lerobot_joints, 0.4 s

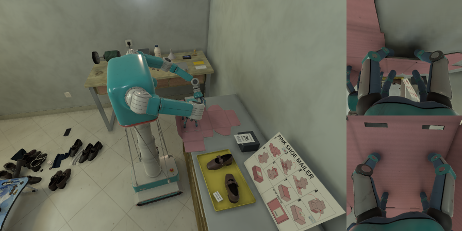R joints 67 15 -96 80 70 -64 -42, 376 -23 834, 0 1 -100, -59 80 1, 120, tips 0 -67 123, 67 0 123, 0 66 123, -67 0 123. L joints 57 32 -80 57 114 -44 -118, 524 123 850, 4 -57 -82, 68 62 -40, 59, tips 0 36 123, 36 0 123, 0 -36 123, -36 0 123. Torso joints 582. Base. Camera 53 -998 1842, 14 73 -67, 97 -25 -6
{"right_j1.pos": 67.2, "right_j2.pos": 15.0, "right_j3.pos": -96.1, "right_j4.pos": 80.0, "right_j5.pos": 69.9, "right_j6.pos": -63.8, "right_j7.pos": -41.9, "right_grip.pos": 95, "right_thumb_x.pos": 0.0, "right_thumb_y.pos": -67.1, "right_thumb_z.pos": 122.8, "right_index_x.pos": 66.7, "right_index_y.pos": 0.0, "right_index_z.pos": 122.8, "right_middle_x.pos": 0.0, "right_middle_y.pos": 66.3, "right_middle_z.pos": 123.1, "right_ring_x.pos": -66.8, "right_ring_y.pos": 0.0, "right_ring_z.pos": 123.0, "left_j1.pos": 56.7, "left_j2.pos": 31.9, "left_j3.pos": -79.9, "left_j4.pos": 56.8, "left_j5.pos": 114.1, "left_j6.pos": -43.7, "left_j7.pos": -118.1, "left_grip.pos": 47, "left_thumb_x.pos": 0.0, "left_thumb_y.pos": 36.3, "left_thumb_z.pos": 123.1, "left_index_x.pos": 36.3, "left_index_y.pos": 0.0, "left_index_z.pos": 123.1, "left_middle_x.pos": 0.0, "left_middle_y.pos": -36.2, "left_middle_z.pos": 123.0, "left_ring_x.pos": -35.7, "left_ring_y.pos": 0.0, "left_ring_z.pos": 123.1, "t1.pos": 582.2, "forward.pos": 0.0, "left.pos": 0.0, "turn_left.pos": 0.0}

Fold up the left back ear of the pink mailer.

{"right_j1.pos": 66.4, "right_j2.pos": 14.3, "right_j3.pos": -96.4, "right_j4.pos": 78.4, "right_j5.pos": 69.5, "right_j6.pos": -63.2, "right_j7.pos": -42.4, "right_grip.pos": 95, "right_thumb_x.pos": 0.0, "right_thumb_y.pos": -66.8, "right_thumb_z.pos": 122.9, "right_index_x.pos": 66.9, "right_index_y.pos": 0.0, "right_index_z.pos": 123.0, "right_middle_x.pos": 0.0, "right_middle_y.pos": 66.7, "right_middle_z.pos": 123.1, "right_ring_x.pos": -67.0, "right_ring_y.pos": 0.0, "right_ring_z.pos": 122.9, "left_j1.pos": 56.9, "left_j2.pos": 36.1, "left_j3.pos": -80.2, "left_j4.pos": 66.5, "left_j5.pos": 108.7, "left_j6.pos": -38.1, "left_j7.pos": -120.6, "left_grip.pos": 34, "left_thumb_x.pos": 0.0, "left_thumb_y.pos": 24.9, "left_thumb_z.pos": 120.0, "left_index_x.pos": 20.4, "left_index_y.pos": 0.0, "left_index_z.pos": 119.1, "left_middle_x.pos": 0.0, "left_middle_y.pos": -20.1, "left_middle_z.pos": 118.9, "left_ring_x.pos": -19.9, "left_ring_y.pos": 0.0, "left_ring_z.pos": 119.0, "t1.pos": 582.0, "forward.pos": 0.1, "left.pos": 0.0, "turn_left.pos": 0.0}
